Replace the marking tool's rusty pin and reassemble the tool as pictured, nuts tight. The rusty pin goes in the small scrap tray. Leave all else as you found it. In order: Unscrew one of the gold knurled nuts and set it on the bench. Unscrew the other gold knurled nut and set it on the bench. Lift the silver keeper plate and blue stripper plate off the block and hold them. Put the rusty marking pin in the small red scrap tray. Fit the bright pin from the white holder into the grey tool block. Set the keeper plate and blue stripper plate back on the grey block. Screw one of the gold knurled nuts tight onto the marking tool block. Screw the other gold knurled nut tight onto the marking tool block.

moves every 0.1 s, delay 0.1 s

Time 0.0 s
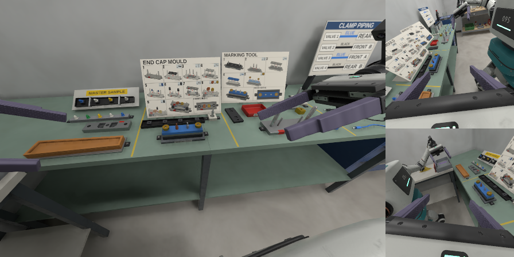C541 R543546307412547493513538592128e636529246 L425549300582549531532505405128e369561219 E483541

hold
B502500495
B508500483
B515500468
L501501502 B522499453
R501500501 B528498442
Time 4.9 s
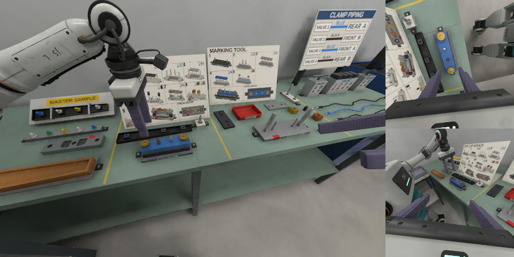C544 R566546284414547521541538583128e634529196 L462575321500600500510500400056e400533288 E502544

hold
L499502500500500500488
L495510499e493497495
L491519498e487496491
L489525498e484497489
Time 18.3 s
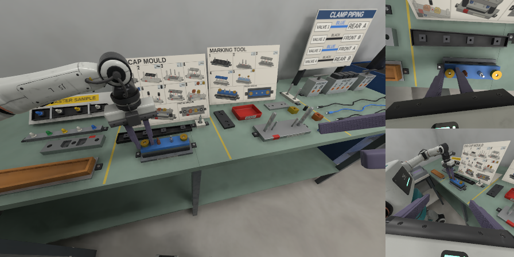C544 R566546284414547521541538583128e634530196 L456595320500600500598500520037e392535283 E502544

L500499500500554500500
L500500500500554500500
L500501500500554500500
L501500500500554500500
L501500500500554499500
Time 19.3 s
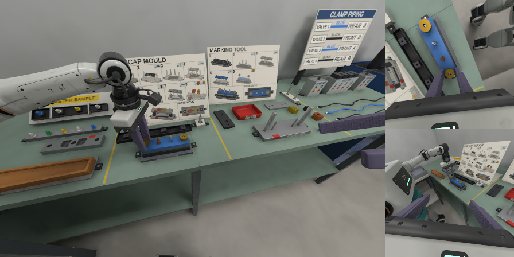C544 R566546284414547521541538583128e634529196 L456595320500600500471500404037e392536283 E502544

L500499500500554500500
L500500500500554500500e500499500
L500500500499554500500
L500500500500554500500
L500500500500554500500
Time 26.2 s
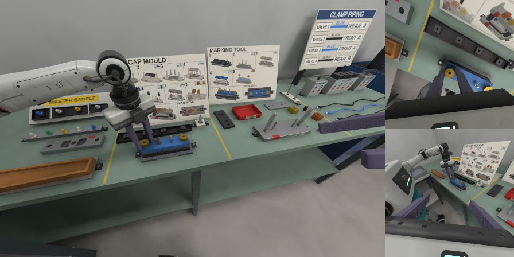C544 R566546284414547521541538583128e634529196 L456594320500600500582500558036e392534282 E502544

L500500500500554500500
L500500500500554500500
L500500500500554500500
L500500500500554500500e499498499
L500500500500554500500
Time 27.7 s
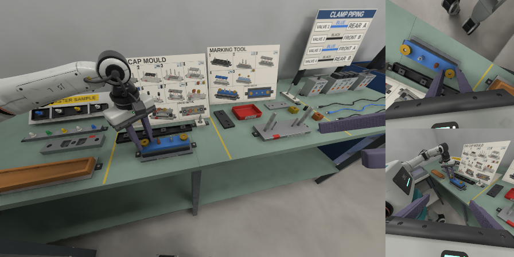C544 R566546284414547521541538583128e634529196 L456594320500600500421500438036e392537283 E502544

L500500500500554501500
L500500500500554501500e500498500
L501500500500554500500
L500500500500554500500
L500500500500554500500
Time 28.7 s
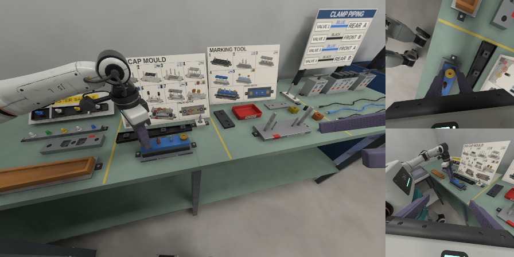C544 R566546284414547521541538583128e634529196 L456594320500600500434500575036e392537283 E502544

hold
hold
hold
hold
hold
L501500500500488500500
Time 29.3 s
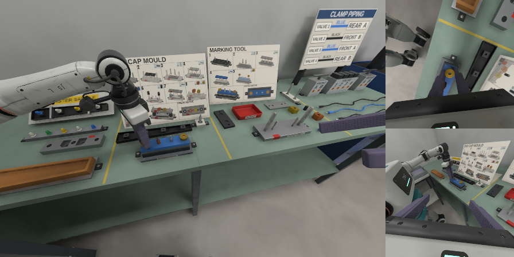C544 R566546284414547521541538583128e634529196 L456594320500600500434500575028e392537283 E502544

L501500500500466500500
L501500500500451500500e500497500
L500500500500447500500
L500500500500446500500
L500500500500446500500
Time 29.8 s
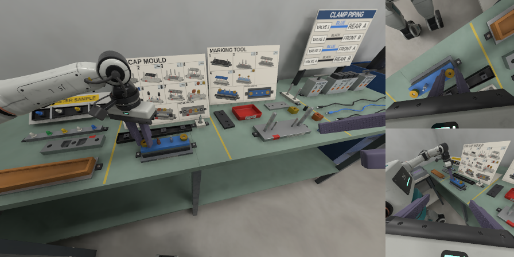C544 R566546284414547521541538583128e634529196 L456595320500600500400500499028e392537283 E502544

L500500500500446500500
L500500500500446500500e499496499
L500500500500446500500
L500500500500446500500
L500500500500446500500
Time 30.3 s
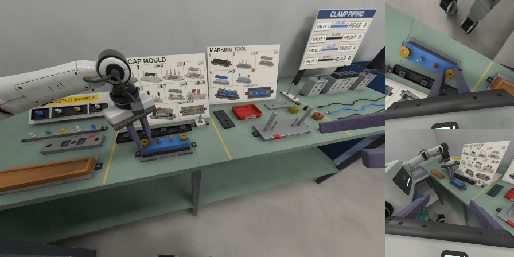C544 R566545284414547521541538583128e634529196 L456594320500600500458500409028e392536283 E502544

L500500500500446500500
L500500499500446500500
L500500499500446500500
L500500499500446500500e499496499
L500500499500446500500
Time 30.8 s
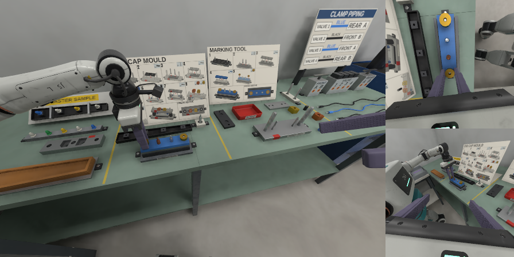C544 R566546284414547521541538583128e634529196 L456594320500600500556500417028e392535282 E502544

L500500499500446500500
L500500499500446500500
L500500499500446500500
L500500499500446500500
L500500499500446500500e499496499
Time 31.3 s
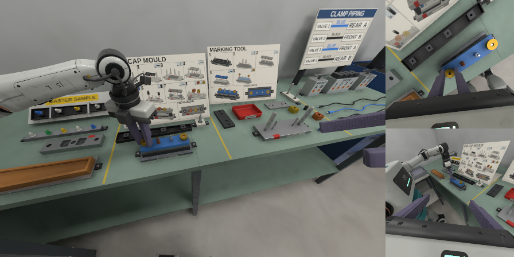C544 R566545284414547521541538583128e634529196 L456594320500600500600500495028e392535282 E502544

L500500499500446500500
L500500499500446500500
L500500499500446500500
L500500499500446500500
L501500499500446500500
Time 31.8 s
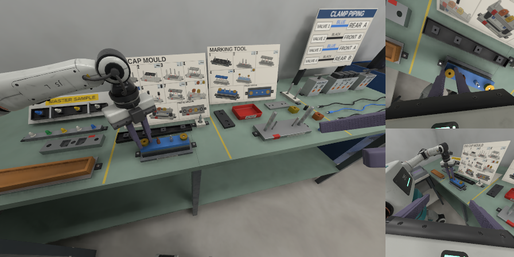C544 R566545284414547521541538583128e634529196 L456594320500600500556500583028e392533282 E502544

L501500499500446500500
L501500499500446500500e499495499
L501500499500458500500
L501500499500480500500
L501500499500495500500
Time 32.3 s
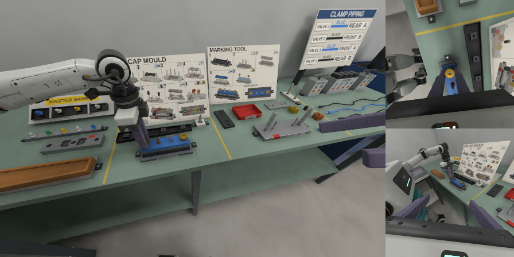C544 R566546284414547521541538583128e634529196 L456594320500600500480500598028e392532282 E502544

hold
hold
L501500499500500500510
L501500499500500500508
L501500499500501500500
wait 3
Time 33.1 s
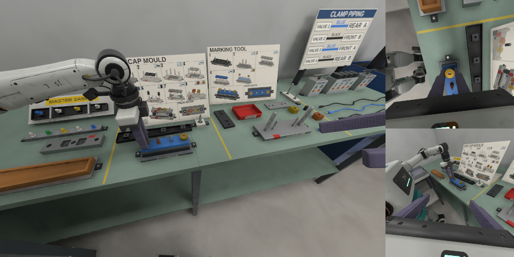C544 R566545284414547521541538583128e634529196 L456594320500600500480500598028e392532282 E502544

hold
L500500500
L500500501500513500500
L500500501500534500500
L500500500500549500500
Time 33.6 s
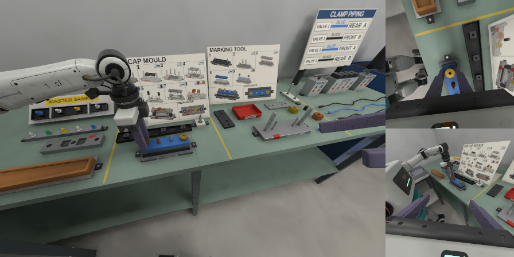C544 R566545284414547521541538583128e634529196 L456594320500600500504500600036e392533282 E502544

L500500500500554500500
L500500500500554500500
L500500500500554500500
L500500500500554500500e500499500
L500500500500554500500
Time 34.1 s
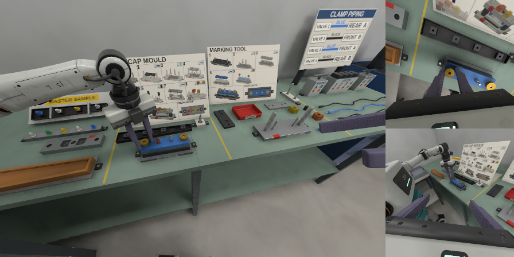C544 R566545284414547521541538583128e634529196 L456594320500600500587500548036e392534283 E502544

L500500500500554500500
L500501500500554500500
L500500500500554499500
L500500500500554499500
L500500500500554500500e500500500
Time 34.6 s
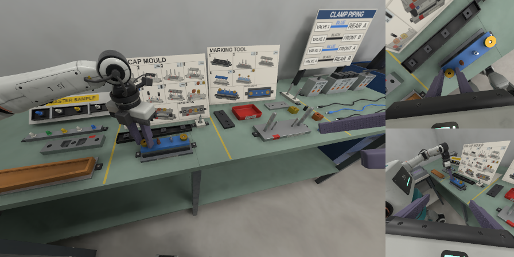C544 R566546284414547521541538583128e634529196 L456594320500600500587500450036e392536283 E502544

L500500500500554500500
L500500500500554500500
L500500500500554500500
L500500500500554500500
L500500500500554500500e500499500
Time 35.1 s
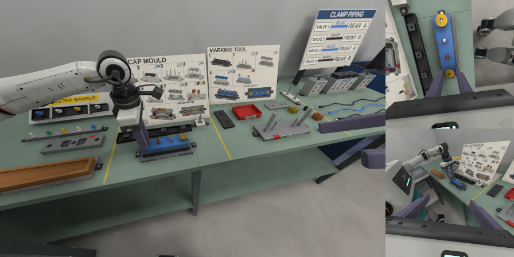C544 R566546284414547521541538583128e634529196 L456594320500600500502500400036e392536283 E502544

L500500500500554500500
L500500500500554500500
L499501500500554500500
L500500500500554500500
L500500500500553500500
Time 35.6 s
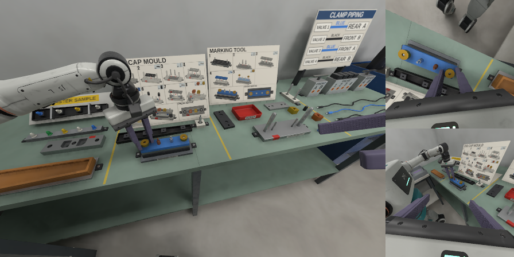C544 R566546284414547521541538583128e634529196 L456595320500600500415500447036e392537283 E502544

L500500500500553500500
L500500500500554500500e501497500
L500500500500554500500
L500500500500554500500
L500500500500554500500
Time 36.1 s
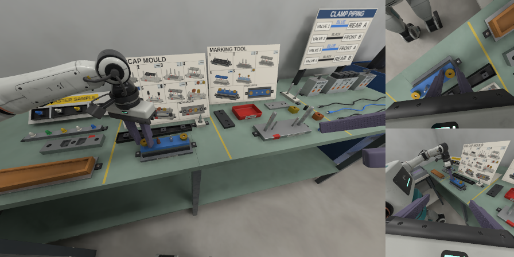C544 R566545284414547521541538583128e634529196 L456594320501600500411500545036e392536283 E502544

L500500500500542501500
L500500500500520501500
L500500500500505500500
hold
L500500500500500500480
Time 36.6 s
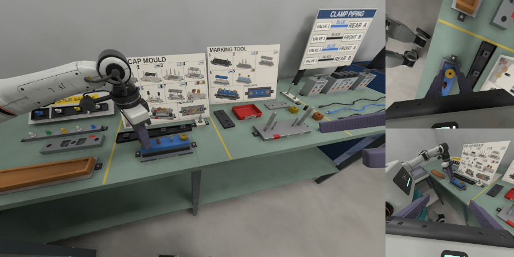C544 R566545284414547521541538583128e634529196 L456594320500600500434500575036e392537283 E502544

hold
hold
hold
hold
hold
L501500500500487500500
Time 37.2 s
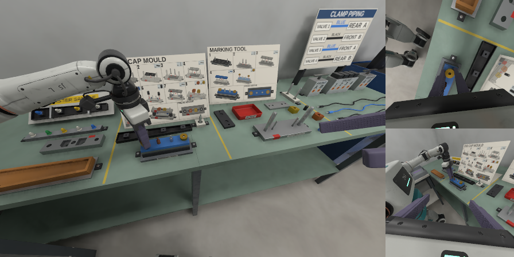C544 R566545284414547521541538583128e634529196 L456594320500600500434500575027e392537283 E502544

L501500500500466500500
L501500500500452500500
L500500500500447500500e499496499
L500500500500446500500
L500499500500446500500
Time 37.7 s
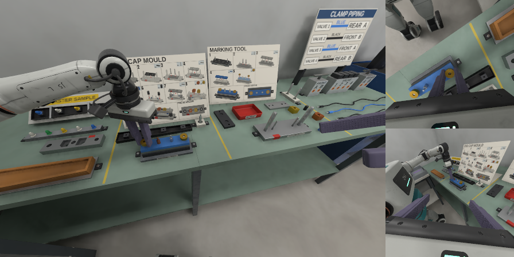C544 R566545284414547521541538583128e634529196 L456594320500600500400500500027e392536283 E502544

L500499500500446500500
L500499500501447500500
L500499500500447500500
L500499500500446500500
L500499500500446500500
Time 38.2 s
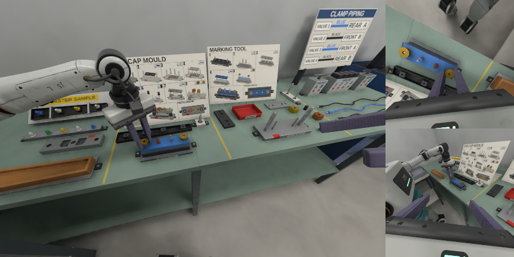C544 R566545284414547521541538583128e634529196 L456594320500600500447500415027e392536283 E502544

L500499500500446500500e499495499
L500499500500446501500
L500499499500447501500
L500498499500447500500
L500498499500446500500
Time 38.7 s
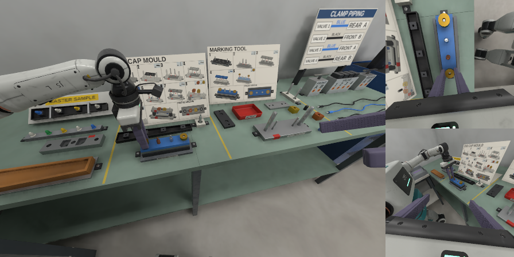C544 R566545284414547521541538583128e634529196 L456594320500600500545500411027e392535282 E502544

L500498499500446501500
L500498499500447500500
L500498499500447500500
L500498499500446500500e502494501
L500498499500446500500
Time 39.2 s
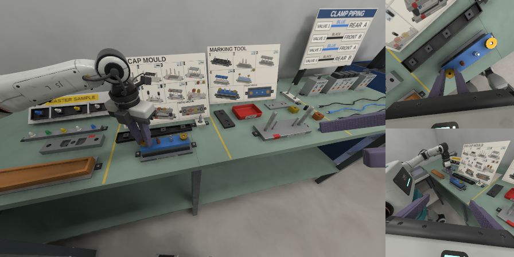C544 R566545284414547521541538583128e634529196 L456594320500600500600500502027e392534282 E502544

L500498499500446500500
L500498499499446500500
L500497499499447500500
L501497499500447500500
L500499499500446500500
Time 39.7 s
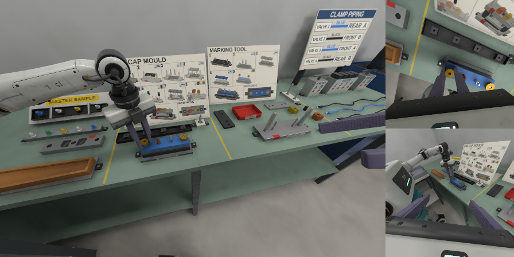C544 R566546283414547521541538583128e634529196 L456593320500600500559500581027e392534282 E502544

L500500500500458500500e501495500
L500500500499480500500
hold
hold
hold
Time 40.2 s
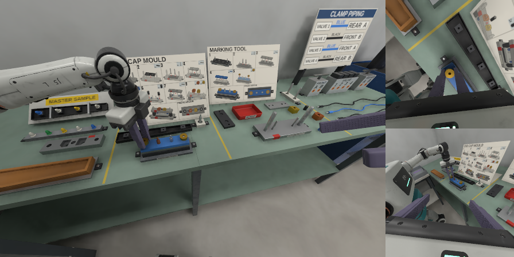C544 R566545284414547521541538583128e634529196 L456593320500600500525500597027e392532282 E502544

hold
hold
L500501500
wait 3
L500491499
L500482499500501500500
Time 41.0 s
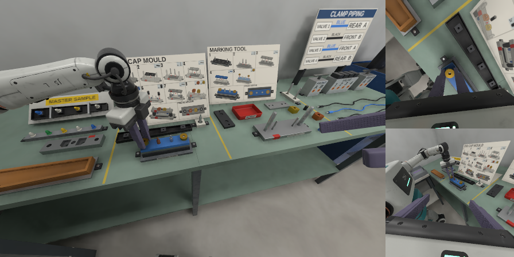C544 R566545284414547521541538583128e634529196 L456592320500600500525500597027e392532282 E502544

L495480499500504500500
L488483499500508500500
L475490498500516500500
L466496497500524500500
L463502496500527500500
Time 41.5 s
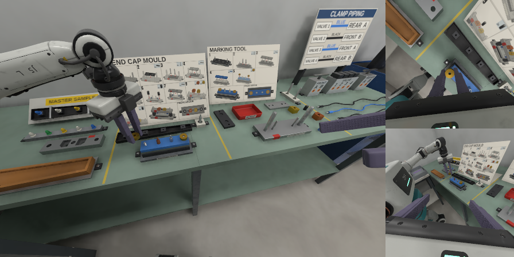C544 R566545284414547521541538583128e634529196 L446585319501600500548500588027e385530277 E502544

L465507496500528501500
L472517497500528501500
L481527498500527500500
L490535499500525500500
L497537500500522500500
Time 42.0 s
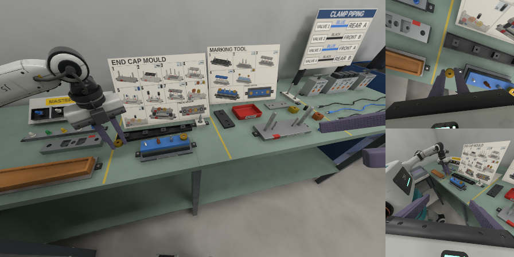C544 R566545284414547521541538583128e634529196 L433596318500600500585500553027e377536268 E502544

L500529500500516500500
L501520500501510500500
L500513500e499500499
L500509500
L500504501
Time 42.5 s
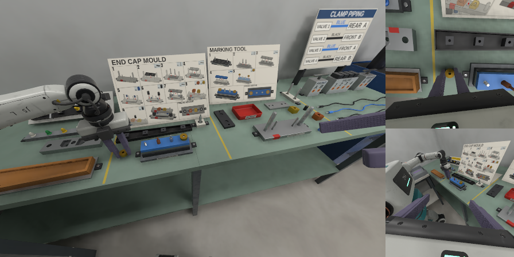C544 R566545284414547521541538583128e634529196 L433608318500600500593500538027e377539268 E502544

hold
hold
L500501500500500500517
hold
hold
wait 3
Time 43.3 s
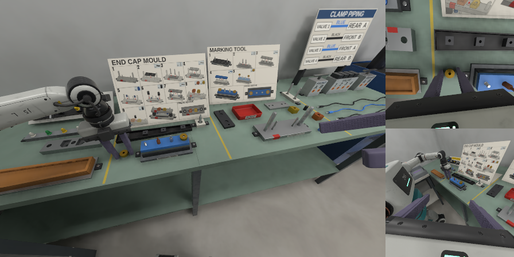C544 R566546284414547521541538583128e634529196 L433608318500600500592500538044e377539268 E502544

L500493500
L500483500
L500471500
L501460500
L504458501499504500500
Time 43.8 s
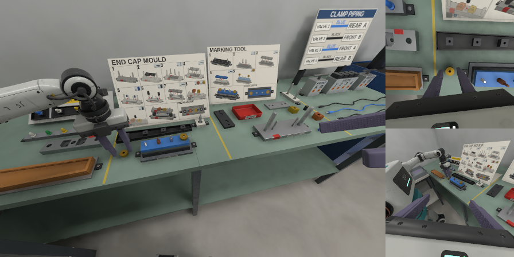C544 R566545284414547521541538583128e634529196 L433598318500600501592500538044e377536268 E502544

L510463502499510500500
L517474503500518500500
L524485504500526500500
L529493505500530500500
L531497505500531500500
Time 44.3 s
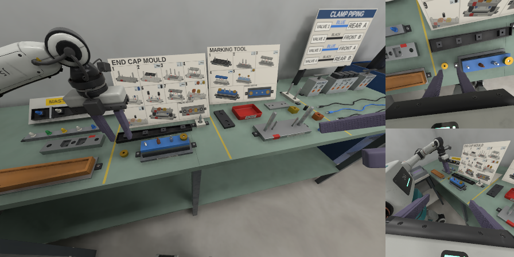C544 R566545284414547521541538583128e634529196 L442583319500600500600500506044e385531276 E502544

L531499505500531500500
L530500506500531500500e520497517
L530501506500531500500e521496516
L530500505500532500500
L530500505500532500500
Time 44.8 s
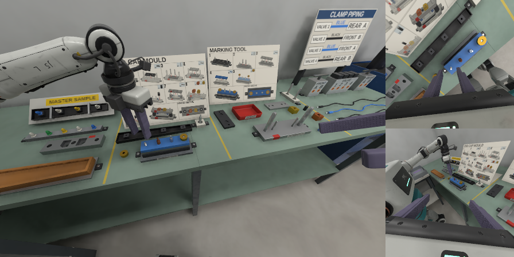C544 R566546284414547521541538583128e634530196 L459583322500600500586500449044e397530286 E502544

L530500505501531499500
L530500505501531499500
L530500505500531500500
L530500506500531500500
L530500506500531499500
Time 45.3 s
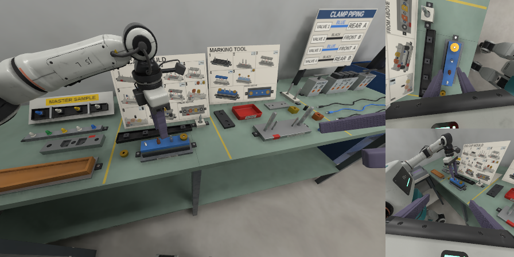C544 R566546284414547521541538583128e634529196 L476583325499600500542500409044e411530293 E502544

L530500505500531499500
L529500505501530500500
L523500504501524500500
L515500502500515500500
L507500501500508499500
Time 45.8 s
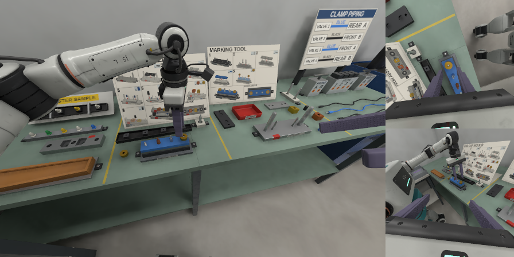C544 R566546284414547521541538583128e634529196 L490583328500600500491500400044e424530297 E502544

L503500501
hold
L500500500500500500500
hold
hold
L500509500
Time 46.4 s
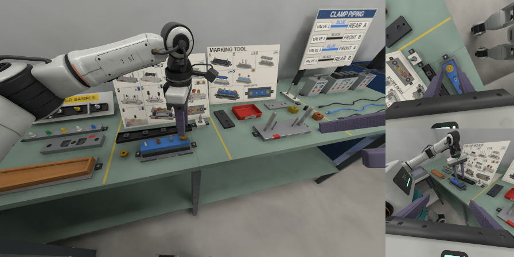C544 R566546284414547521541538583128e634529196 L491583328500600500486500401044e424530297 E502544

L500517500
L500520500
L500519501
L500518500
L500515500
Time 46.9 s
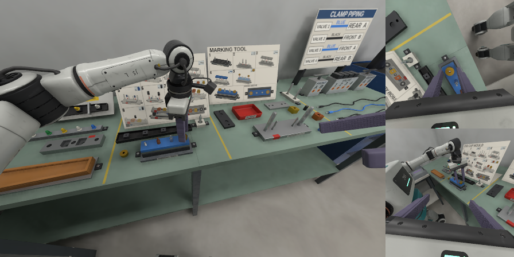C544 R566546284414547521541538583128e634529196 L491593328500600500487500401044e423535297 E502544

L500508500
L500502500
hold
L500500500500500500473
hold
hold
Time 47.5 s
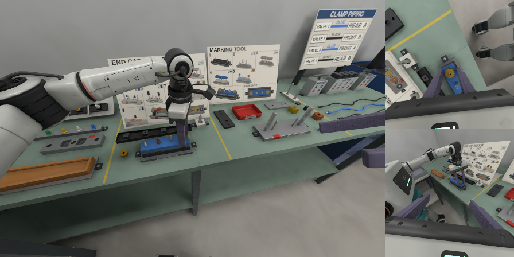C544 R566546284414547521541538583128e634529196 L491595328500600500487500401040e423536297 E502544

hold
hold
hold
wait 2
L500500500500480500500
L500500500500459500500
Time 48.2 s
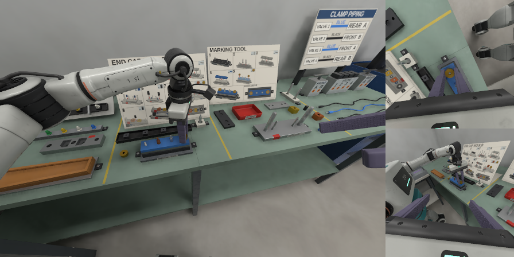C544 R566546284414547521541538583128e634529196 L491595328500600500507500400027e423536297 E502544

L500500500500451500500
L500500500500451500500
L500500500500451500500
L500500500500450500500
L500500500500450500500
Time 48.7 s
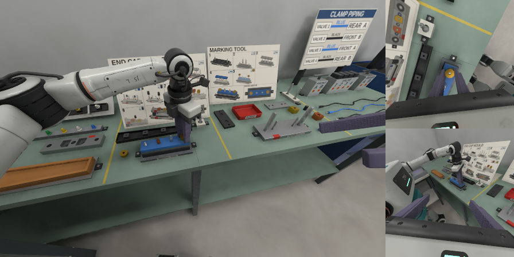C544 R566546284414547521541538583128e634529196 L491595328500600500580500439027e423536297 E502544

L500500500500451500500
L500500500500451500500
L500500500500451500500e500496500
L500500500500451500500
L500500500500451500500
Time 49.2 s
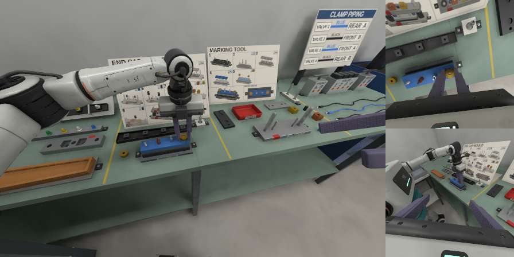C544 R566546284414547521541538583128e634529196 L491595328500600500596500528027e423535297 E502544

L500500500500451500500
L500500500500451500500
L500500500500450500500
L500499500500450500500
L500499500500451500500
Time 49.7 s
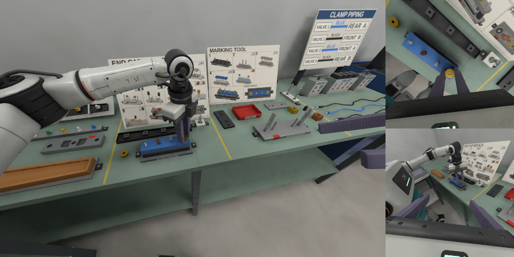C544 R566546284414547521541538583128e634529196 L491595328500600500525500597027e423535297 E502544

L500499500500455500500
L500500500500472500500
L500500500500490500500
hold
hold
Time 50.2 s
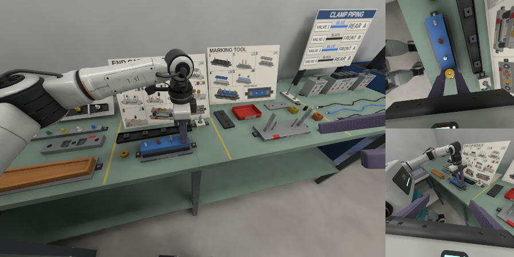C544 R566546284414547521541538583128e634529196 L491595328500600500491500600027e423535297 E502544

L500500500500500500510
hold
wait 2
L500500500500504500500
L500500500500523500500
L500500500500543500500
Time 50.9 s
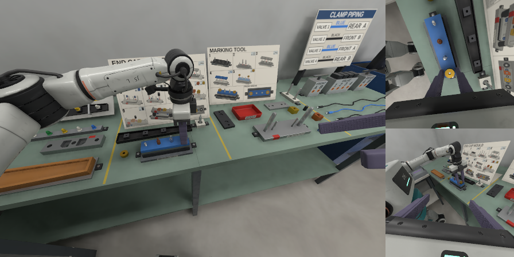C544 R566546284414547521541538583128e634529196 L491595328500600500506500600037e423535297 E502544

L500500500500552500500
L500500500500554500500
L500500500500554500500
L500500500500554500500
L500500500500554500500
